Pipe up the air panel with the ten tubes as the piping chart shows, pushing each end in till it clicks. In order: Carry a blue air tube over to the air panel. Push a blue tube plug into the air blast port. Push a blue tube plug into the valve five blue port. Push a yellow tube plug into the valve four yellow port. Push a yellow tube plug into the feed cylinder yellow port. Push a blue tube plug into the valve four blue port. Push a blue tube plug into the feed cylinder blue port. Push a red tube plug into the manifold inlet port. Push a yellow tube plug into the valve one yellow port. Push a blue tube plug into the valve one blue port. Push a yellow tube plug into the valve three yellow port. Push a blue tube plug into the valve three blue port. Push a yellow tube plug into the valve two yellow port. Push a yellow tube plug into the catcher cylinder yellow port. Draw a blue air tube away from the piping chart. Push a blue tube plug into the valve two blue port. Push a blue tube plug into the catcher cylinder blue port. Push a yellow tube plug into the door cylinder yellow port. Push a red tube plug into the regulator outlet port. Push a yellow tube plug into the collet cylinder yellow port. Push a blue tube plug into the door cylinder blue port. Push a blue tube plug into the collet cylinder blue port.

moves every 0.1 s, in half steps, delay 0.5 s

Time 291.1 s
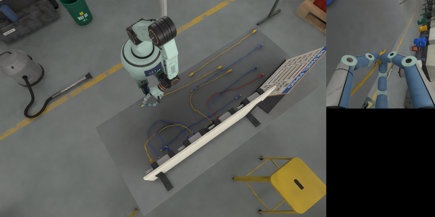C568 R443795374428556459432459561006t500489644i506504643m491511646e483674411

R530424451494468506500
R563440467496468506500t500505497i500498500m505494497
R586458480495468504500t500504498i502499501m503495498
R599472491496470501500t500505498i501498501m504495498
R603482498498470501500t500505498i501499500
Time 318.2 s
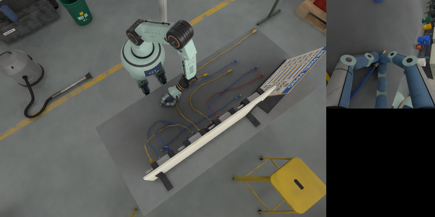C568 R474808381430559460431459560006t500488644i507503642m490510645e503687417

hold
hold
R500500500
hold
R497498497498500501500
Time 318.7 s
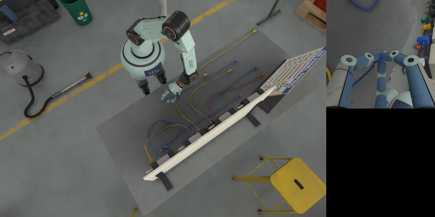C568 R475797382430559460431459560011t500488645i510506644m488510646e499678421

R479492484
R460484470497498503500
R440478457496494506500
R428472451496494508500
R423468449496494508500t500503499i499499499m504498498
R423464449494492508500t500504498i498499499m505497498
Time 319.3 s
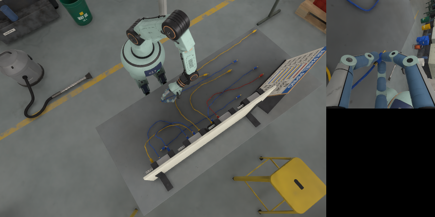C568 R475796381430559460431459560010t500488645i509505644m488510646e498677421

R424460446493488509500t500505498i497498498m506497497
R433454447493486511500t500506497i496498498m506496497
R460446453493478509500t500507497i496498498m507495497
R490440459493470509500i497498498m507494496
R524442472494466506500t500507496
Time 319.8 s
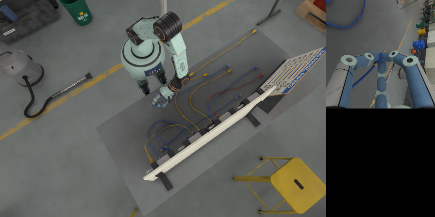C568 R459790370429554455431458559010t500488645i509505644m488510646e488673416

R549450483495464504500t500506497i499498500m505494497
R566458489496464501500t500505498i501499501m504495498
R572464494498464501500t500504498m503495498
R575472497500464500500t500504498
R574482499502464499500t500505498i499499500m505494497
